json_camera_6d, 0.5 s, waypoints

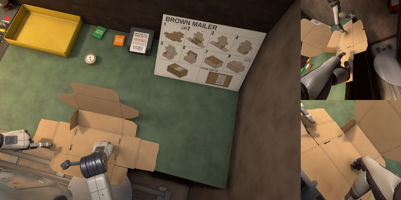R -202 251 915, 1 63 78, -8 -77 63, 96, tips 16 -28 116, 21 96 125, 4 96 126, -13 97 122, -28 97 106. L -525 204 948, -5 33 94, -98 17 -11, 0, tips 27 -84 88, 27 -143 97, 5 -40 64, -10 -38 59, -21 -38 54. Base. Camera 1871, 1 -33 -94
{"right": {"position": [-0.202, 0.251, 0.915], "rotation": [-0.997, 0.069, -0.039, -0.079, -0.774, 0.628], "gripper": 0.096, "thumb": [0.016, -0.028, 0.116], "index": [0.021, 0.096, 0.125], "middle": [0.004, 0.096, 0.126], "ring": [-0.013, 0.097, 0.122], "little": [-0.028, 0.097, 0.106]}, "left": {"position": [-0.525, 0.204, 0.948], "rotation": [0.194, 0.929, -0.314, -0.980, 0.168, -0.107], "gripper": 0.000, "thumb": [0.027, -0.084, 0.088], "index": [0.027, -0.143, 0.097], "middle": [0.005, -0.040, 0.064], "ring": [-0.010, -0.038, 0.059], "little": [-0.021, -0.038, 0.054]}, "base": [0.000, 0.000, 0.000]}

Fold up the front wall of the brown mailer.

{"right": {"position": [-0.202, 0.258, 0.920], "rotation": [-0.998, 0.050, -0.028, -0.055, -0.681, 0.731], "gripper": 0.096, "thumb": [0.016, -0.028, 0.116], "index": [0.021, 0.096, 0.125], "middle": [0.004, 0.096, 0.126], "ring": [-0.012, 0.097, 0.122], "little": [-0.028, 0.097, 0.106]}, "left": {"position": [-0.517, 0.299, 0.929], "rotation": [0.322, 0.894, -0.312, -0.947, 0.300, -0.116], "gripper": 0.000, "thumb": [0.027, -0.083, 0.088], "index": [0.027, -0.144, 0.096], "middle": [0.005, -0.040, 0.064], "ring": [-0.010, -0.038, 0.059], "little": [-0.021, -0.038, 0.054]}, "base": [0.000, 0.000, 0.000]}
